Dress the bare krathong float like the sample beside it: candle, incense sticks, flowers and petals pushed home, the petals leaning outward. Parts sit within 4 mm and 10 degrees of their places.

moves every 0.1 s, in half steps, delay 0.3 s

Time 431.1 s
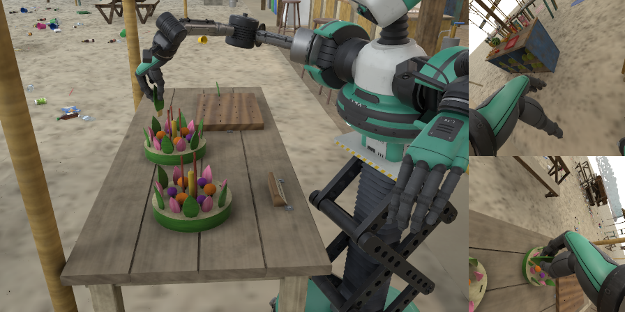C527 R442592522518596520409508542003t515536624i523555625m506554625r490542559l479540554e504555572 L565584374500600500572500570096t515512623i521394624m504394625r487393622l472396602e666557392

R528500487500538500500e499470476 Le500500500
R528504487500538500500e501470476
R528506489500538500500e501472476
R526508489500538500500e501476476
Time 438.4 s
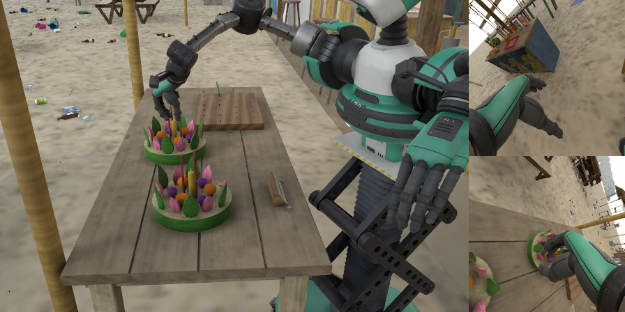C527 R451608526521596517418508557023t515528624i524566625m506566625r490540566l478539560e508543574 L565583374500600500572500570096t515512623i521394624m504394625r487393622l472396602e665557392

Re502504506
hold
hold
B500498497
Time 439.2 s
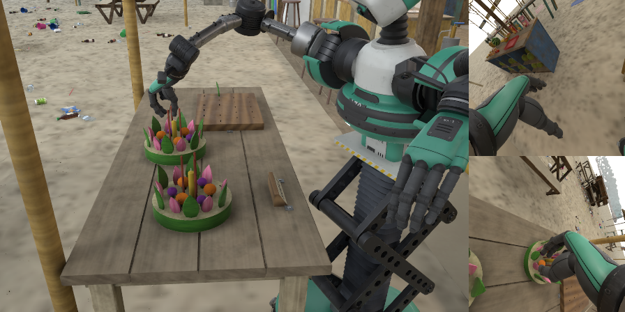C527 R448607529518596520409508541023t515528624i524566625m506566625r490540566l478539560e510545580 L565584375500600500572500570096t515512623i521394624m504394625r487393622l472396602e665557393

B498456454
B497450447
B495446442
B495443438
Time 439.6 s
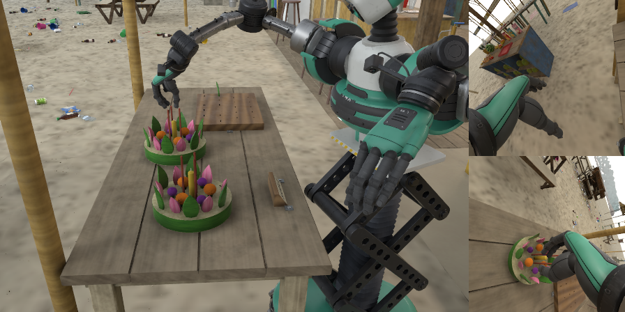C527 R447606552519596519413508549023t515528624i524566625m506566625r490540566l478539560e513545598 L551584388500600500577500563096t515512623i521394624m504394625r487393622l472396602e652557398

B495442436
B495442436
B495443438
B496445441
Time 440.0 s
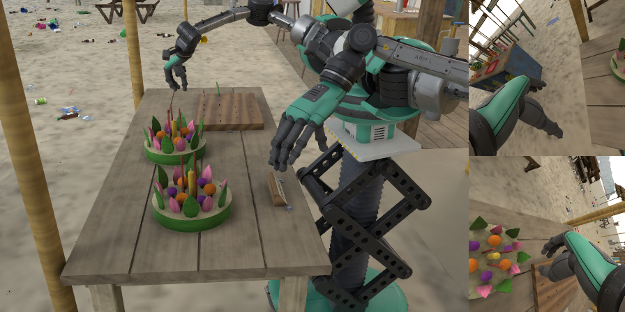C527 R450607600522596515422508563023t515528624i524566625m506566625r490540566l478539560e523545633 L525584420500600500587500549096t515512623i521394624m504394625r487393622l472396602e627557413

B496450446
B497456452
B498463460
B498471468
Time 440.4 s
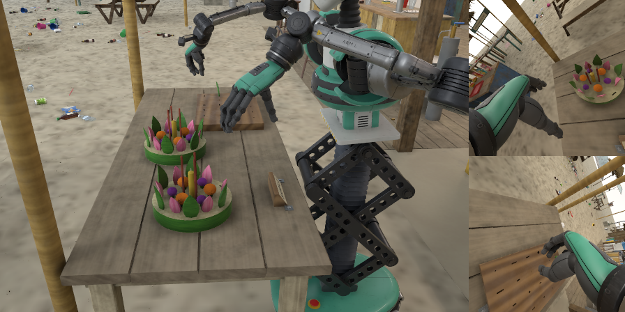C527 R464607650524596511435508576023t515528624i524566625m506566625r490540566l478539560e541545669 L504583460500600500595500533096t515512623i521394624m504394625r487393622l472396602e603557433

B499480478
B500489488
hold
hold
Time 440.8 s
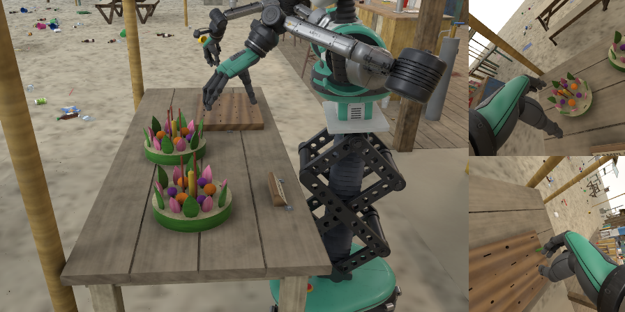C527 R478607682525596507445508583023t515528624i524566625m506566625r490540566l478539560e557545691 L495583489500600499598500521096t515512623i521394624m504394625r487393622l472396602e589557450

hold
hold
hold
hold
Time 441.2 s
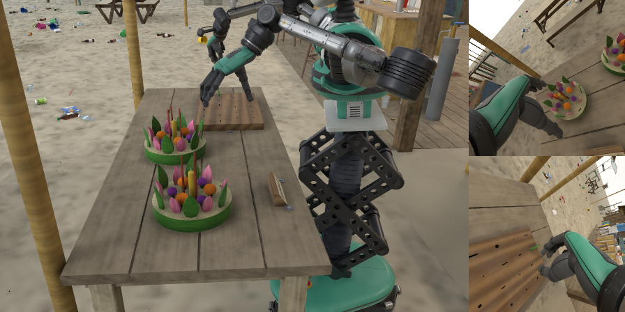C527 R481607687526596507447508584023t515528624i524566625m506566625r490540566l478539560e560545695 L493584493500600500598500519096t515512623i521394624m504394625r487393622l472396602e587557452

hold
hold
R500496512500484500500
R499494528500468500500
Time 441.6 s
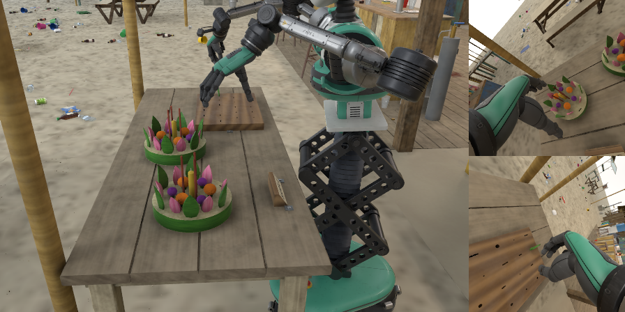C527 R481607687526596507447508584023t515528624i524566625m506566625r490540566l478539560e560545695 L494583493500600500598500519096t515512623i521394624m504394625r487393622l472396602e587557452

R499494536500462500500
R499494534500462500500
R497496532500462500500
R497498532500460500500
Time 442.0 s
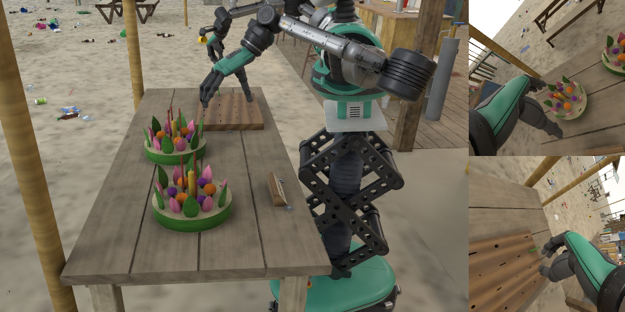C527 R480606689525596510438508578023t515528624i524566625m506566625r490540566l478539560e563546697 L493584492500600500598500519096t515512623i521394624m504394625r487393622l472396602e587557452

R497502534500460500500
R497506534500462500500
R497510534500462500500
R497514532500462500500
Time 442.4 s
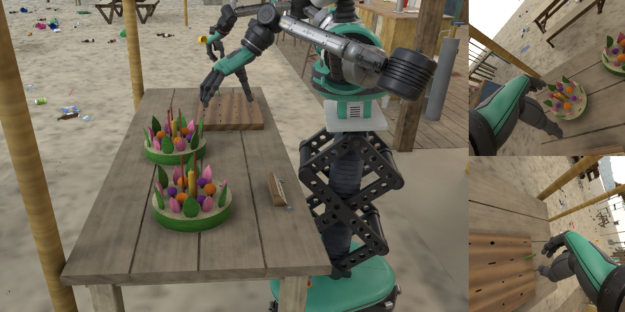C527 R480605697521596517418508557023t515528624i524566625m506566625r490540566l478539560e571550701 L493584493500600500598500519096t515512623i521394624m504394625r487393622l472396602e587557452

R495520530500460500500
R495530530500460500500
R495548532500462500500
R495564530500464500500
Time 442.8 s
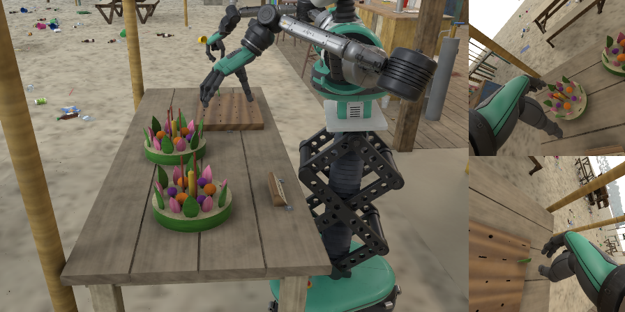C527 R479607704516596522405508532023t515528624i524566625m506566625r490540566l478539560e578554704 L493583493500600500598500519096t515512623i521394624m504394625r487393622l472396602e587557452

R497576522500472500500
R497578514500482500500
R500566506498490500500
R500546502
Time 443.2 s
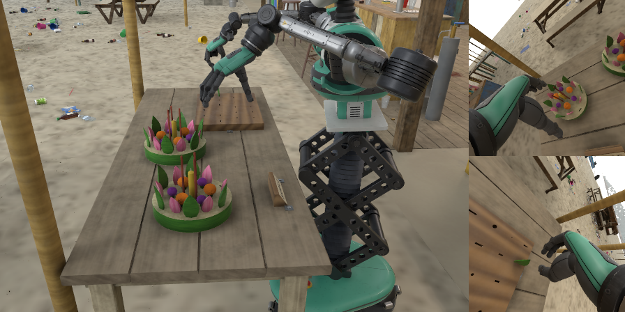C527 R477617711509596526400508504023t515528624i524566625m506566625r490540566l478539560e581559705 L494583493500600500598500519096t515512623i521394624m504394625r487393622l472396602e587557452

R500524500
hold
hold
hold
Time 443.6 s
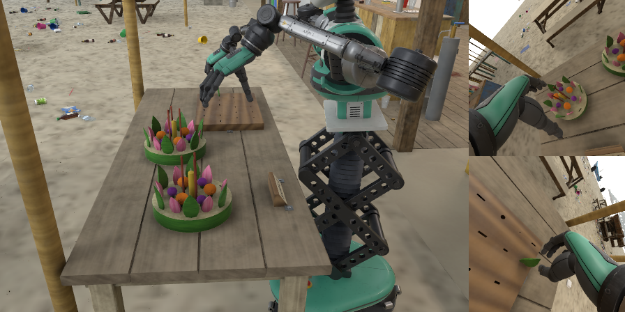C527 R477631713507596526401509495023t515528624i524566625m506566625r490540566l478539560e579562705 L493583493500600500598500519096t515512623i521394624m504394625r487393622l472396602e587557452

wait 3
R500508500
R502516500
R504526500
R504532500
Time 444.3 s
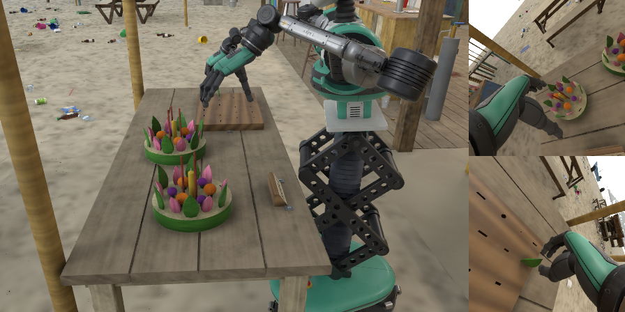C527 R477632713507596526400508495023t515528624i524566625m506566625r490540566l478539560e579562705 L493583493500600500598500519096t515512623i521394624m504394625r487393622l472396602e587557452

R504536500
R506532500t500503500i500497500m500497500
R504526500t500502500i499499500m500499500
R504518500t500506499i499497499m500498499r500500498l501500498
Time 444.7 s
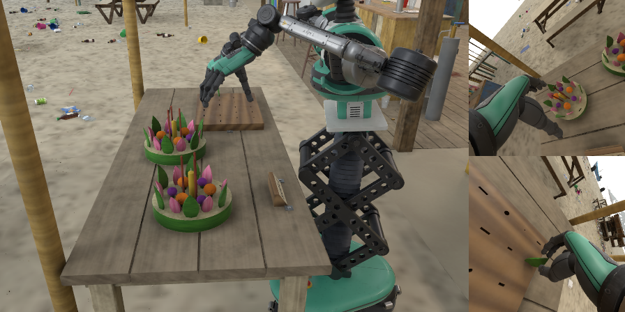C527 R478638713507596526400509495023t515528624i524566625m506566625r490540566l478539560e578563705 L493583493500600500598500519096t515512623i521394624m504394625r487393622l472396602e587557452

R502510500t500501500i500499500m500499500r499500500l501500500
Rt500503499i500498500m500498500r500500499l500500499
Rt500500501i500500501m500499501r500500501l500500501
Rt500501500i500499500
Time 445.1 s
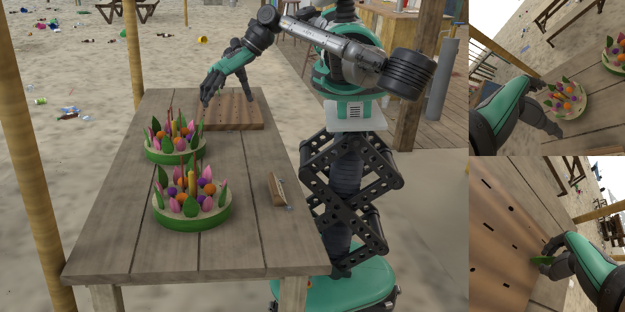C527 R478643713507596526400508495017t515532624i523563625m506564625r490540565l479539559e578564705 L493583493500600500598500519096t515512623i521394624m504394625r487393622l472396602e587557452

Rt500504499i500498499m500498499r500501498l500500499
Rt500503500i500495500m500495500r500501500l501500500
Rt500503500m500495500
Rt500502501i500496501m500496501r500500501l500500501
Rt500503501i500494500m500495500
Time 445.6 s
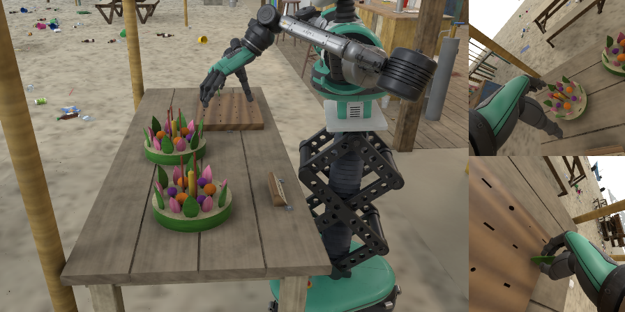C527 R478644713507596526400508495012t515534624i524561625m506562625r490540565l479539559e578565705 L493583493500600500598500519096t515512623i521394624m504394625r487393622l472396602e587557452

Rt500504501i500494500m500495500
Rt500500499i500494500
R500500500t500506498i499497499m500498499r500500499l500500499
Rt501508497i499498498m500498498r500500497l501500497
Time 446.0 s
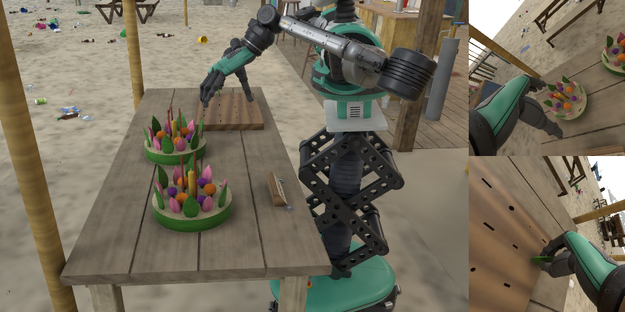C527 R478643713507596526400508495005t515536625i524556626m507556626r490541566l479539560e578565705 L493583493500600500598500519096t515512623i521394624m504394625r487393622l472396602e587557452

hold
Rr500500497l501500497
Ri499497499r500500497l500500498
hold
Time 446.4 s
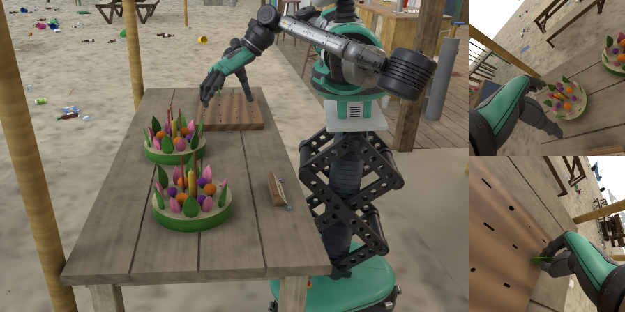C527 R478643713507596526400508495004t515536625i524555626m507555626r490541564l479539558e578565705 L493584493500600500598500519096t515512623i521394624m504394625r487393622l472396602e587557452

Ri499496499r500501498l500501498
R500498500
R500486500
R500472500
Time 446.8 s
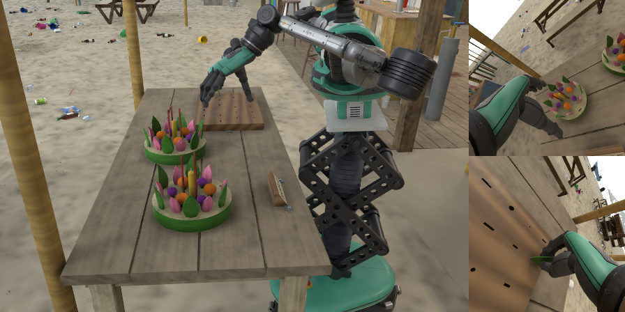C527 R478643713507596526400508495003t515537624i524556626m507556625r490541561l479539555e578565705 L493583493500600500598500519096t515512623i521394624m504394625r487393622l472396602e587557452

R500460498
R502452498
R502434496500496500500r499500499
R502416492500490500500
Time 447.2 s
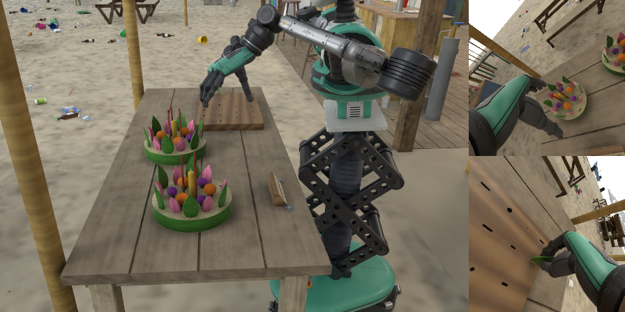C527 R478640713507596526400508495003t515537624i524555626m507556625r491541560l479540554e579564705 L493583493500600500598500519096t515512623i521394624m504394625r487393622l472396602e587557452

R505404484500480498500
R509402476500472498500
R509416470500466500500
R509432468500464500500
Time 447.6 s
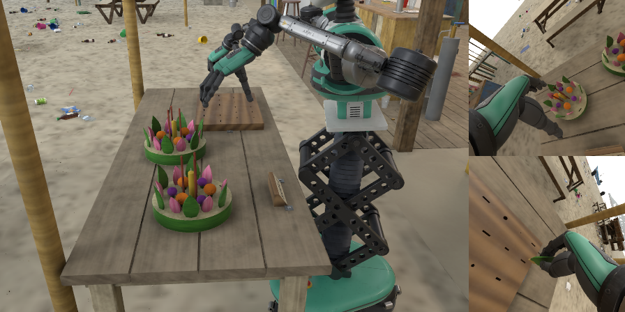C527 R479625712505596527401508490003t515537624i524555626m507556625r490541559l479540554e582563706 L493583493500600500598500519096t515512623i521394624m504394625r487393622l472396602e587557452

R511446466500464498500
R511456466500462498500
R509464468500462500500
R509468468500462500500
